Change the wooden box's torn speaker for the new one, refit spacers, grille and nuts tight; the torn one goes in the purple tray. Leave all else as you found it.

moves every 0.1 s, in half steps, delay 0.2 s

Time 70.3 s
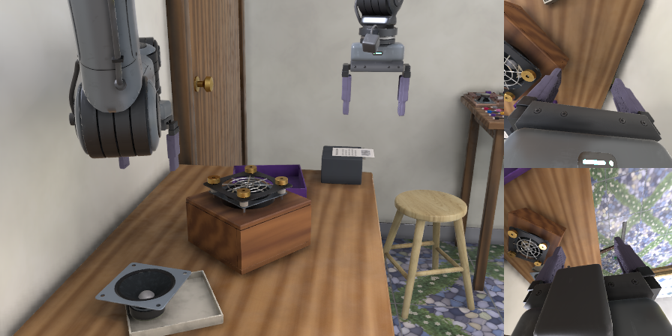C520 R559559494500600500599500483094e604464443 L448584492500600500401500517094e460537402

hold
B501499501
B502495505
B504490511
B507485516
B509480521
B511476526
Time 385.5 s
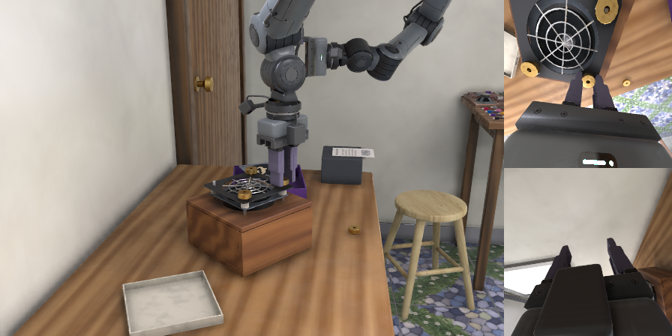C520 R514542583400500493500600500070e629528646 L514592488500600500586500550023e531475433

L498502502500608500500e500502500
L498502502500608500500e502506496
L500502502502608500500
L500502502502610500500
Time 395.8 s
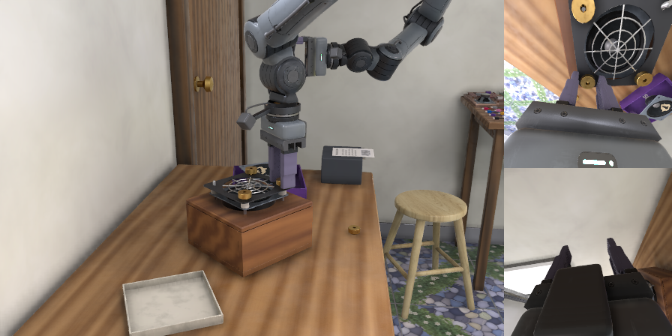C520 R514542583400500493500600500070e628528646 L514593488500600500438500578034e537490427

L502500500500392500500
L500500500500392500500
L500500500500392498500e506510498
L500500500500392498500
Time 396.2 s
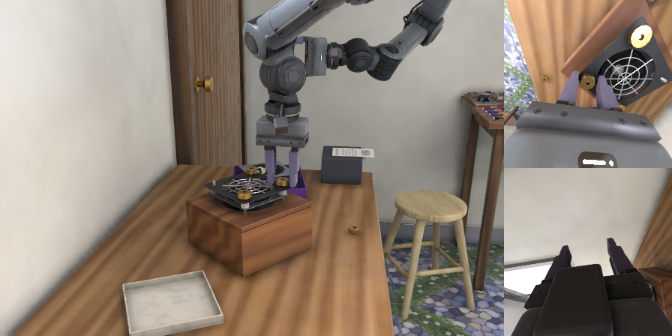C520 R514542583400500493500600500070e628528646 L514593488500600500400500506034e539493426

L498500502500392500500
L500502500500392500500
L500500500500392500500
L500500500500392500500e504508500
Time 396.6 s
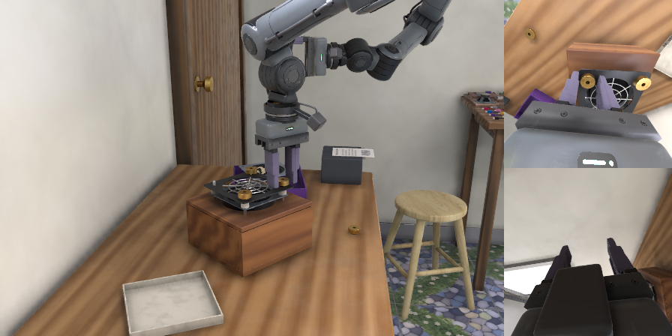C520 R514542584400500493500600500070e629528646 L514593488500600500428500430034e541496426

L500500500500392500500
L498498500500396500465
L500500500500418500500
L500500500500444500500
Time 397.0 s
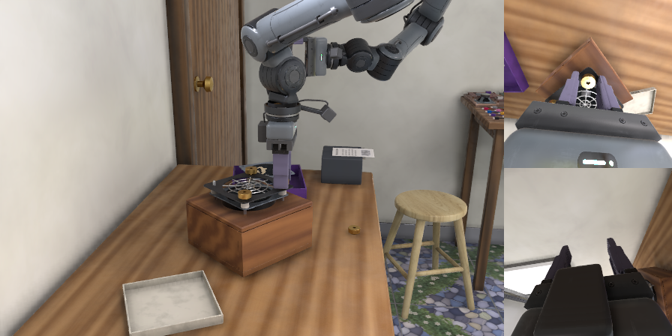C520 R514542583400500493500600500070e629528646 L514592488500600500503500400034e543499426

L500500500500472500500
L500500502500494500500
L500500502500518500500
L500500502500542500500
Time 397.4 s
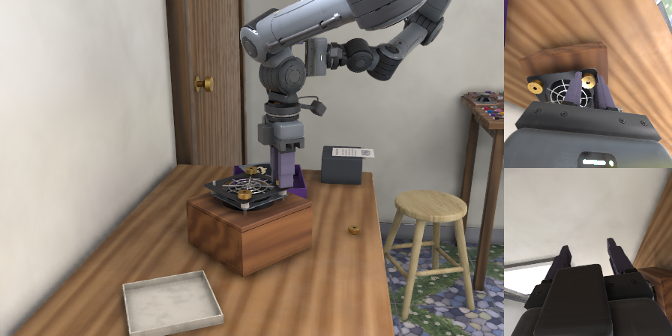C520 R514542583400500493500600500070e629528646 L514593488500600500538500407024e543500425

L500500502500572500500
L500500502500596500500e490484501
L500500500500606500500
L500500500500608500500
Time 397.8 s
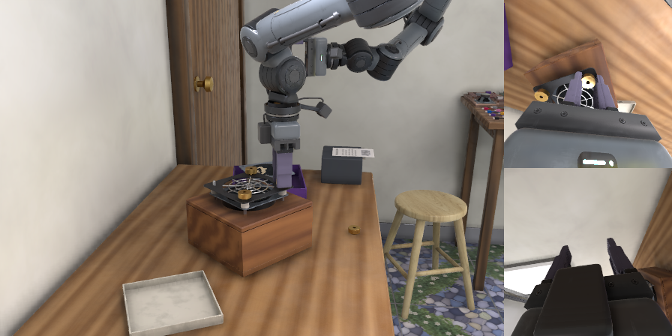C520 R514542583400500493500600500070e629528646 L514593488500600500497500400024e542498426

L500500500500608500500
L500500500500608500500e490484505
L500500500500608500500
L500500500500608500500
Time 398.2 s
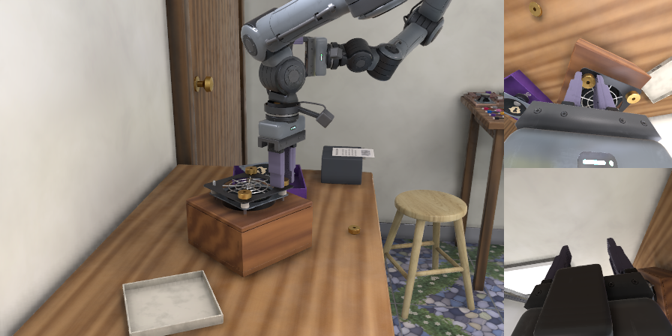C520 R514542584400500493500600500070e629528646 L514593488500600500424500435024e540495426

L500500500500608500500
L498500500500608500500e492482501
L498500500500608500500
L498500500500608500500
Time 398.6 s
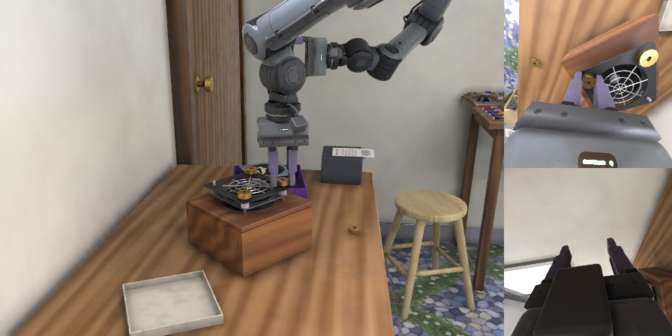C520 R514542583400500493500600500070e629528646 L514593488500600500401500512024e539492427

L498500500500608500500
L498500500500608500500e489482507
L498500500500608500500
L496500500500608500500
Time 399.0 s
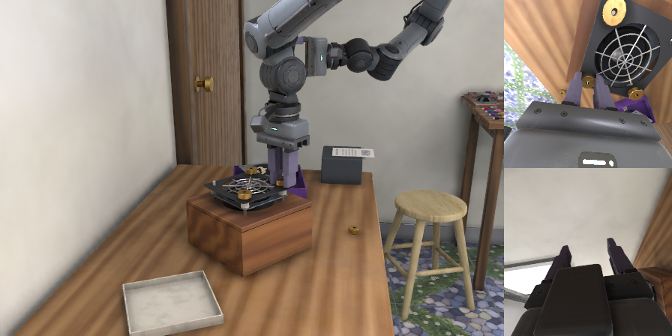C520 R514542583400500493500600500070e629528646 L514593488500600500442500582024e537489428

L496500500500608500500
L496500500500608500500
L496500500502608502500e492480505
L496500502502608502500
